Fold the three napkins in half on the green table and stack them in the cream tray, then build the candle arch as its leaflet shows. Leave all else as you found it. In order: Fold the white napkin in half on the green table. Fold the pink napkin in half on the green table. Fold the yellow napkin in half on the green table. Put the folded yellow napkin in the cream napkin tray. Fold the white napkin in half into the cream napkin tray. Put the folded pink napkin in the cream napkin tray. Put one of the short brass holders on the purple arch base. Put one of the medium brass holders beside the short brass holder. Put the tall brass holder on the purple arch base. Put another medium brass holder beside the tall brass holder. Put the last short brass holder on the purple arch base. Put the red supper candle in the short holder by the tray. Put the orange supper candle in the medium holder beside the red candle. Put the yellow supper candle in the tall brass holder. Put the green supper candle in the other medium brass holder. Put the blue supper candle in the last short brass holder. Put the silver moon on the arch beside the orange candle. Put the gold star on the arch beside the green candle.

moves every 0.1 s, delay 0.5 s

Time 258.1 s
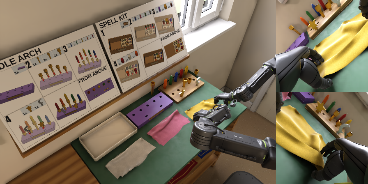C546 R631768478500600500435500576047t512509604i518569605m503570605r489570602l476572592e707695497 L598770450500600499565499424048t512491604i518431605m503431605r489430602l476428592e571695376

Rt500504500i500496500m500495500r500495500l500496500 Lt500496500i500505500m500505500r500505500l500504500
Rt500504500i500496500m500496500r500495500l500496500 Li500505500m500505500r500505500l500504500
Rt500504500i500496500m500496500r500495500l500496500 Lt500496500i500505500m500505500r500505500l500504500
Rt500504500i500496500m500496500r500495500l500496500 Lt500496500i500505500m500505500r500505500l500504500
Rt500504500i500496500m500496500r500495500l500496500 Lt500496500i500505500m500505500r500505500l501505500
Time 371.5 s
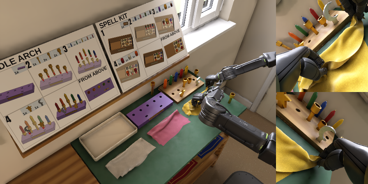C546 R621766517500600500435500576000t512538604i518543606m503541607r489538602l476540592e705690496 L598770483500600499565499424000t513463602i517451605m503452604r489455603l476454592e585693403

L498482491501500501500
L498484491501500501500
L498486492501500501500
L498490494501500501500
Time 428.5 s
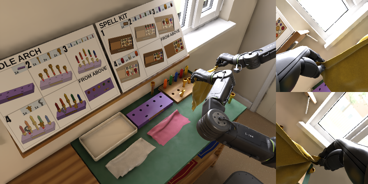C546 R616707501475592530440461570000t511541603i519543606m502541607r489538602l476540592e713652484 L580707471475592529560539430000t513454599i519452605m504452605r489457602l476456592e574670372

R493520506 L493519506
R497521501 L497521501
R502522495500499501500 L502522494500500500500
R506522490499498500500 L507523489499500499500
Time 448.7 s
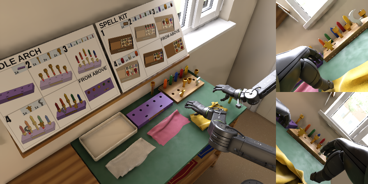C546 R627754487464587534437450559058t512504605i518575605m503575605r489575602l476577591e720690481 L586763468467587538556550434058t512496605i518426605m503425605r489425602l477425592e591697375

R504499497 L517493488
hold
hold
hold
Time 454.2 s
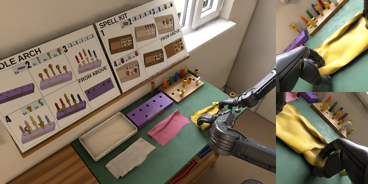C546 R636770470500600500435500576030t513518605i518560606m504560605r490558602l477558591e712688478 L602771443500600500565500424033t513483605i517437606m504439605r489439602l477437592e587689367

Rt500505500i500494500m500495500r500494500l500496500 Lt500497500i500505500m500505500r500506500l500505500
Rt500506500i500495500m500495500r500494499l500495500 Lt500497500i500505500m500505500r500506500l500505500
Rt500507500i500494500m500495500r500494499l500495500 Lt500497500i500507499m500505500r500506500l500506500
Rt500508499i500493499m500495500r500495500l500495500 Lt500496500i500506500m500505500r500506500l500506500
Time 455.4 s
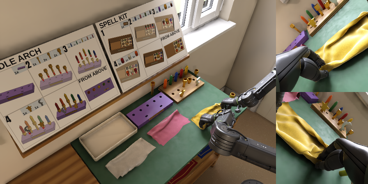C546 R636770470500600500435500576001t512530606i518542605m503545606r489539603l477541592e712687478 L602770443500600500565500424003t513470605i518452606m504456606r489460602l476457592e587689367

Lt507454470i497523487m502515491
Lm502514492
Li498524486m502514492
hold
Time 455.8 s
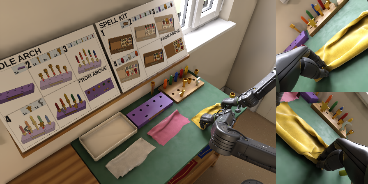C546 R636770470500600500435500576000t511534605i518541605m504543605r489538602l477540592e712687478 L602770443500600500565500424001t513470606i518457606m503457607r489461602l477460592e587688367

hold
hold
hold
R499494500 L500496500
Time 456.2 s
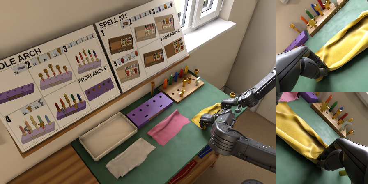C546 R636770470500600500435500576000t511535605i518541605m504544605r489538602l477540592e712687478 L602770443500600500565500424000t512467605i517457606m503459606r489461602l477460592e587688366

R498488501501499501500 L499489501501500501500
R497482503502499502500 L498483502502500502500
R498479503503500502500 L498478502503500502500
R499476503503500502500 L498476501503500502500
R498475503503500502500 L498475502503500502500
R497474504503500503500e504485498 L498474503503500502500e501486497
R496473505503500503500 L497474503503500503500
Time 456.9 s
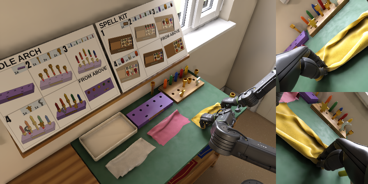C546 R635769470500600500435500576000t511535605i518541605m504544605r489538602l477540592e712687478 L601769443500600500565500424000t512465605i518456606m503459606r489461602l477460592e587688366

R496472505504500504500 L496472503504500504500
R496471505505500504500 L496472503505500504500
R496472505505500504500 L496472504505500504500
R496473506505500505500 L496472504505500505500t508459472
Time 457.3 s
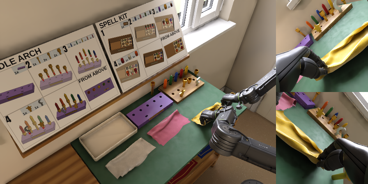C546 R635762472498600503435496576000t511535605i518541605m504544605r489538602l477540592e714683478 L600762444497600503565504424000t512465605i518456606m503459606r489461602l477460592e587684364

R496474506505500505500e504488498 L496473505505500505500e502488496
R496474506505500505500 L496475504505500505500e502488496
R496476505505500504500 L497476504505500504500
R496477504505500504500 L497478503504500504500
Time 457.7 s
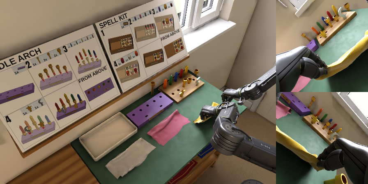C546 R633753474493599508435490575000t511535605i518541605m504544605r489538602l477540592e715678477 L599753446494599508565510425000t512465605i518456606m503459606r489461602l477460592e587680362

R497479504504500503500 L497479503504500503500
R498481504504500503500 L497481503504500503500
R499486502 L498486502
hold
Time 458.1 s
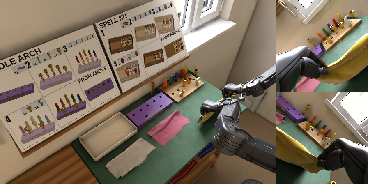C546 R631744476488598513436482574000t511535605i518541605m504544605r489538602l477540592e717674477 L597744448488598513564518425000t512465605i518456606m503459606r489461602l477460592e587676360

R500497500501500501500
hold
hold
hold
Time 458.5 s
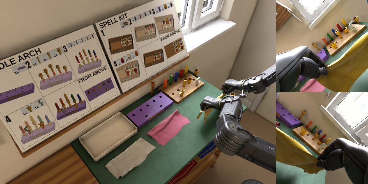C546 R630737478485597518436476573000t511535605i518541605m504544605r489538602l477540592e719671476 L596737449485597518563524426000t512465605i518456606m503459606r489461602l477460592e587673359

hold
hold
hold
hold
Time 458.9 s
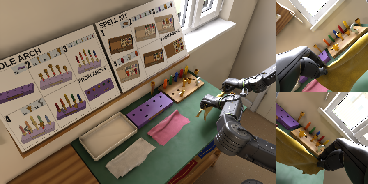C546 R629735478483597520437474573000t511535605i518541605m504544605r489538602l477540592e719671476 L595735449484597519563525427000t512465605i518456606m503459606r489461602l477460592e587673358

hold
hold
hold
hold
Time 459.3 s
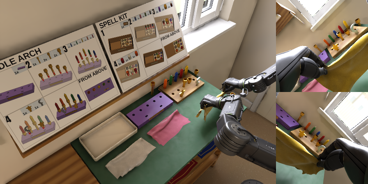C546 R629735478483597520437474573000t511535605i518541605m504544605r489538602l477540592e719671476 L595735449484597519563525427000t512465605i518456606m503459606r489461602l477460592e587673358

B501502500
B502508500
B505515500
B507523500
B510530500
B512536500
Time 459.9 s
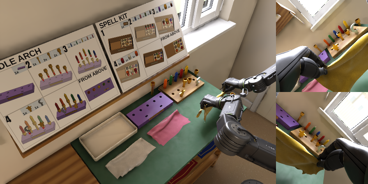C546 R629735478483597520437474573000t511535605i518541605m504544605r489538602l477540592e719671476 L595735449484597519563525427000t512465605i518456606m503459606r489461602l477460592e587673358

B514542501
B515548501
B517554500
B519558500
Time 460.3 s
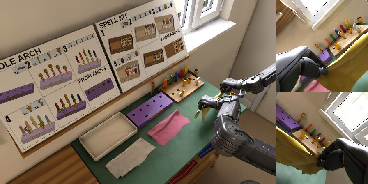C546 R624735476483597520437474573000t511535605i518541605m504544605r489538602l477540592e713671474 L591735447483597519563525427000t512465605i518456606m503459606r489461602l477460592e582673356

B521562500
B522566501
B522568500
B522570500
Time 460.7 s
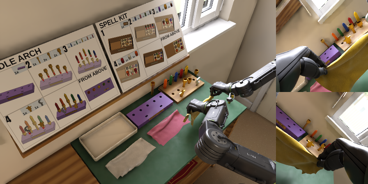C546 R607735469483597519437474573000t511535605i518541605m504544605r489538602l477540592e697671467 L574735440484597519563525427000t512465605i518456606m503459606r489461602l477460592e565673349

B523571500
B523571501
B523570501
B523569501
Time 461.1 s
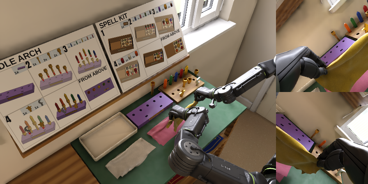C546 R582735459483597520437474573000t511535605i518541605m504544605r489538602l477540592e672671456 L548735430484597519563525427000t512465605i518456606m503459606r489461602l477460592e540673338

B522568500
B521565500
B520561500
B518556501
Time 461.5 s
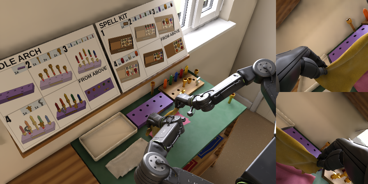C546 R553735446483597520436474573000t511535605i518541605m504544605r489538602l477540592e643671444 L520735417484597519563525427000t512465605i518456606m503459606r489461602l477460592e512673326

B516551500
B515546500
B513540500
B511534501
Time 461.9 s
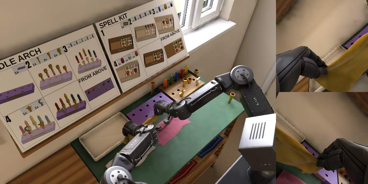C546 R526735435483597520436474573000t511535605i518541605m504544605r489538602l477540592e616671433 L492735406484597519563525427000t512465605i518456606m503459606r489461602l477460592e484673314

B509527500
B507520500
L502499500500500501500 B504512500
hold
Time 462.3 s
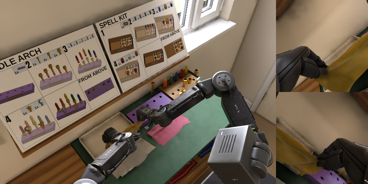C546 R502735425483597520436474573000t511535605i518541605m504544605r489538602l477540592e590671422 L468735395484597519564525427000t512465605i518456606m503459606r489461602l477460592e459673304

hold
hold
hold
hold
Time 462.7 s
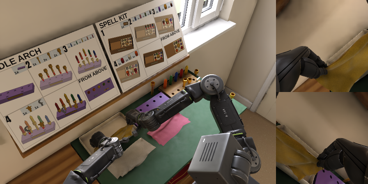C546 R492735420483597520436474573000t511535605i518541605m504544605r489538602l477540592e582671418 L458735391484597519564525427000t512465605i518456606m503459606r489461602l477460592e451673300

hold
hold
hold
hold
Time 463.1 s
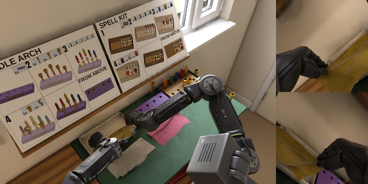C546 R492735420483597520436474573000t511535605i518541605m504544605r489538602l477540592e581671418 L458735391483597519563526427000t512465605i518456606m503459606r489461602l477460592e451673300

hold
hold
hold
hold
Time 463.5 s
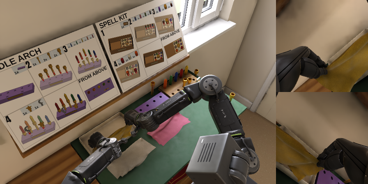C546 R492735420483597520436474573000t511535605i518541605m504544605r489538602l477540592e581671418 L458735391483597519563526427000t512465605i518456606m503459606r489461602l477460592e451673300

R504503499 L504502499
R507506498 L507506498
R509509498 L509509499
R509510499500501500500 L509510499
R507510500 L507510501
R505510501 L505510501500501500500
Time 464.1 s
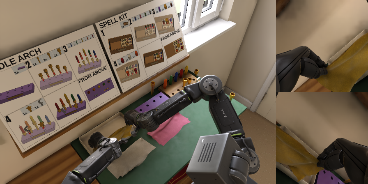C546 R492735420483597520436474573000t511535605i518541605m504544605r489538602l477540592e581671418 L458735391483597519563526427000t512465605i518456606m503459606r489461602l477460592e451673300

R502510502 L502510503
R501511504 L501510504
R498511506499500499500 L498510506500500499500
R496511508 L496511508
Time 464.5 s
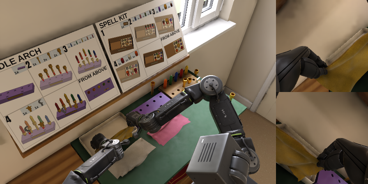C546 R494738420483597520437474573000t511535605i518541605m504544605r489538602l477540592e583672419 L460738391483597519563526427000t512465605i518456606m503459606r489461602l477460592e451674301

R493510509 L493510509499500499500
R492510510499500499500e491505499 L491510510499500499500
R491511511498500499500 L490510511498500499500
R490510512498500499500 L490511512498500498500e504504512
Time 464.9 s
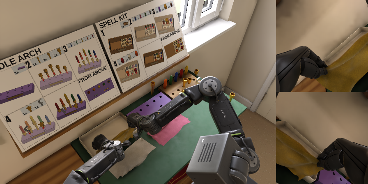C546 R495742421483597520437474573000t511535605i518541605m504544605r489538602l477540592e583675420 L461742392483597519563525426000t512465605i518456606m503459606r489461602l477460592e450677303

R489510513498500498500 L490511513498500498500
R489510513498500498500 L490511513498500498500
R489511513498500498500 L489510513498500498500
R489511513498500498500 L488510512498500498500
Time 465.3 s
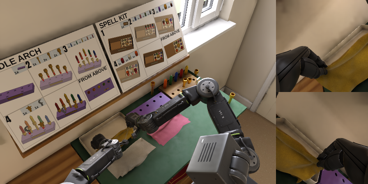C546 R492745424485597518436476573000t511535605i518541605m504544605r489538602l477540592e581677420 L458746395485597518563523426000t512465605i518456606m503459606r489461602l477460592e451679305

R489511513498500498500 L489510513498500498500
R489511513498500498500 L489511513498500498500
R489511513497500498500e486507496 L489512513497500498500
R489512512497501498500 L489511513497500498500
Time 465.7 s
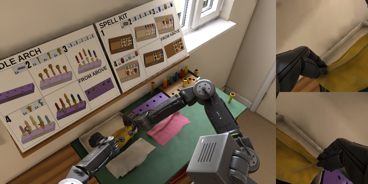C546 R489749429487598515436480574000t511535605i518541605m504544605r489538602l477540592e578679420 L455750400487598515564520426000t512465605i518456606m503459606r489461602l477460592e452681309

R489511513497501498500 L489512512497500497500
R490511512497500498500 L490511512497500497500
R490511512496500497500 L490511511497500497500
R490511511496500497500 L491511511497500497500e508509515
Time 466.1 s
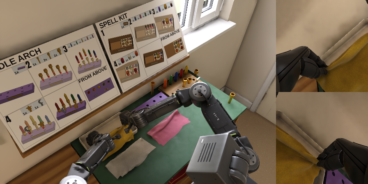C546 R485753433490599513435484575000t511535605i518541605m504544605r489538602l477540592e574682419 L451753404490599512564516425000t512465605i518456606m503459606r489461602l477460592e453683313

R491511511497500497500 L491511511497500498500e509509516
R491511510497500497500 L491511511497500498500
R492510510497500497500 L491510510496500498500
R492510510497500497500 L492509510496500497500
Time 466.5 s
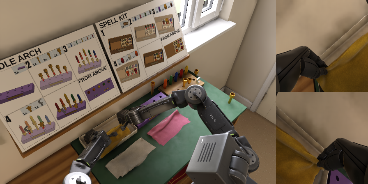C546 R481758438493599508435489575000t511535605i518541605m504544605r489538602l477540592e570685418 L447758409494599508565510425000t512465604i518456606m503459606r489461602l477460592e455686317

R492509510496500497500 L491509509496500497500
R492509509496500497500 L492509509496500496500
R492508509496500497500 L492509509496500496500
R492508509496500497500 L493508509496500496500
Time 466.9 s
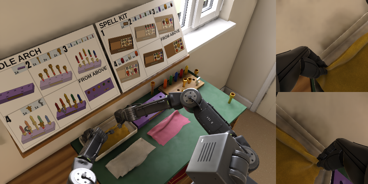C546 R478762442497600504435495576000t511535604i518541605m504544605r489538602l477540592e565688416 L444762412497600504565505424000t512465604i518456606m503459606r489461602l477460592e457689322

R493508509496500497500 L493508509496500497500
R494508508496500497500 L494508508497500497500
R496506505 L496506505498500498500
hold
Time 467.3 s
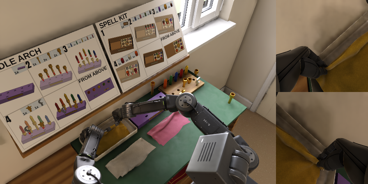C546 R475765445501600499435502576000t511535604i518541605m504544605r489538602l477540592e560693414 L441765416501600499565498424000t512465604i518456606m503459606r489461602l477460592e460694326

hold
hold
R501501499500500499500
hold
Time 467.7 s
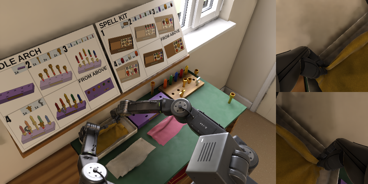C546 R472768448505600493435508575000t511535604i518541605m504544605r489538602l477540592e554700410 L438768419506600494565492424000t512465604i518456606m503459606r489461602l477460592e466701333

hold
hold
hold
R503500499502500501500 L502497498502500502500
R505498497504500503500t508540472 L504495497504500504500i497525486
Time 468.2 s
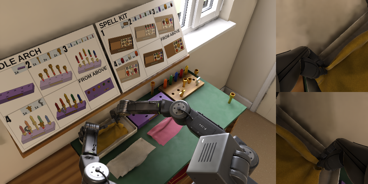C546 R472768448505600494435508576000t511535604i518541605m504544605r489538602l477540592e553701409 L438769419506600494565491424000t512465604i518456606m503459606r489461602l477460592e466701333

R506497496505500504500t506532482i498483491m500492496r500503500l500503500 L504494495505500505500t506469482i498519491m501509494r500498501l499498500
R505495495505500505500t503514494i499494497m499497499r500505500l499504500 L505493495505500504500t503485494i499509496m501503497r500496500l499496500
R505495495504500504500t502495500i500508500m499506500r500511500l499510501 L504494495504500503500t501504500i500493501m499493499r500490500l500491500
R503495496503500503500t502498500i500504500m499501500r500506500l500505500 L503496496503500503500t500502500i499500499m498497499r500495500l500495500
R502497497502500502500t503491500i499509499m500506500r500508500l501506500 L502497498503500502500t500508500i499495498m499493498r500492500l500492500
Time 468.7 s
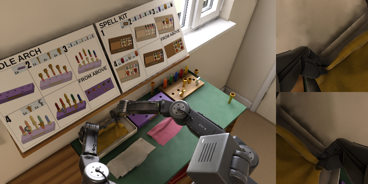C546 R472768448505600494435508576000t511535604i518541605m504544605r489538602l477540592e553701409 L438768419505600494565492424000t512465604i518456606m503459606r489461602l477460592e466701333

R501498498502500502500t501495500i500504500m500502500r500503500 L502498498502500502500t500504500i499499499m500498499r500498500l500498500
R501497499t500492500i500507500m500507500r500507500l500507500 Lt500507500i500493500m500494500r500493500l500494500
R502496499t500497500i500503500m500503500r500503500l500505500 L501496498501500501500t500503500i500497501m500497501r500497500
R502494499501500501500t500493500i500507500m500507500r500508500l500508500 L501494499501500501500t500508500i500492500m500492500r500492500l500492500
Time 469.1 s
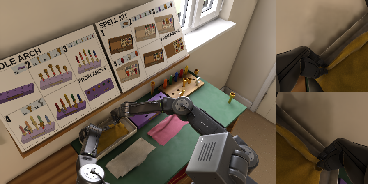C546 R473767447500600501435500576000t511534604i518545605m504547605r489546602l476547592e558697413 L439766418500600500565500424000t513465604i518453606m504455606r489455602l477454592e462697329

R502491498501500501500t500497500i500503500m500503500r500503500l500504500 L501491499502500501500t500503500i500498500m500498500r500498500l500497500
R502487498502500502500t500493500i500506500m500507500r500507500l500507500 L502487498502500502500t500507500i500493500m500494500r500493500l500493500
R502484498502500502500t500497500i500502500m500503500r500502500l500503500 L502483497502500502500t500502500i500498500m500498500r500498500l500498500
R503480496503500502500t500495500i500505500m500504500r500505500l500505500 L504480496502500502500t500506500i500494500m500494500r500494500l500494500
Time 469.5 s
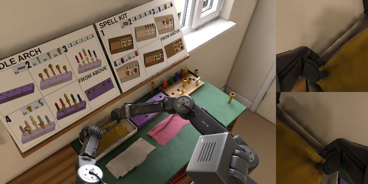C546 R473767447498600502435497576011t513527604i518551605m503551605r489551602l477552592e559696413 L439766418498600502565503424008t513471604i517451605m504450605r489450602l477449592e462696328

R505478494t500498500i500503500r500502500l500502500 L505477494502500502500t500502500i500498500m500498500r500498500l500498500
R509476490502500502500t500496500i500504500m500503500r500504500l500504500 L509476490503500502500t500505500i500495500m500495500r500495500l500495500
R514476485502500502500m500503500 L513476484t500502500i500498500m500498500r500498500l500498500e492479485
R519477478502500502500t500496500i500503500m500504500r500504500l500504500 L519478478502500502500t500505500i500495500m500495500r500495500l501495500e491477481
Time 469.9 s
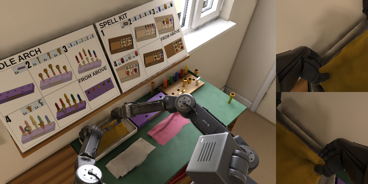C546 R473764447497600504435495576023t513522604i518557605m503557605r489558602l477559592e560694414 L439764418497600504565505424020t513477604i517445605m503445605r489444602l476442592e461694327

R524479472502500502500 L524480472502500502500t500502500i500498500m500498500r500498500l501498500e490478478
R528483467502500502500t500497500i500503500m500503500r500503500l500503500 L528484467502500502500t500504500i500496500m500496500r500496500l500496500e489481474
R530488466 L529488466502500501500e490485476
R522493475501500501500 L522492474
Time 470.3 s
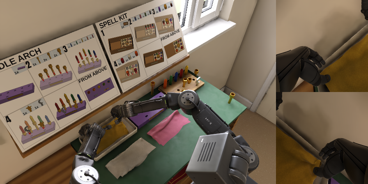C546 R475757445494600507435491576033t512517604i518562605m503562605r489563602l477564592e565688416 L441756416494600507565509425031t512482604i517439605m503439605r489438602l476436592e458688323

R513497486
hold
hold
hold
